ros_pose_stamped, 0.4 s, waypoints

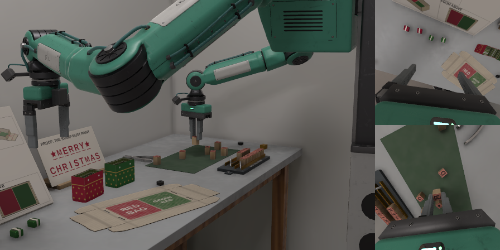R 514 -482 81, 0 0 -100, 94 -35 0, 20. L 593 303 234, 0 0 -100, 0 -100 0, 110. Base. Camera -117 1284 486, 35 -92 -19, -94 -35 -1
right_pose: {position: {x: 0.5141, y: -0.4816, z: 0.0810}, orientation: {x: 0.821, y: 0.571, z: 0.000, w: 0.002}}
right_gripper: {position: 0.0197}
left_pose: {position: {x: 0.5932, y: 0.3028, z: 0.2340}, orientation: {x: -1.000, y: 0.000, z: 0.001, w: 0.000}}
left_gripper: {position: 0.1100}
base: {forward: 0.0000, left: 0.0000, turn_left: 0.000}

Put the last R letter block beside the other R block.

right_pose: {position: {x: 0.4727, y: -0.4700, z: 0.0802}, orientation: {x: 0.971, y: 0.238, z: 0.000, w: 0.002}}
right_gripper: {position: 0.0000}
left_pose: {position: {x: 0.5935, y: 0.3029, z: 0.2338}, orientation: {x: -1.000, y: 0.000, z: 0.000, w: 0.000}}
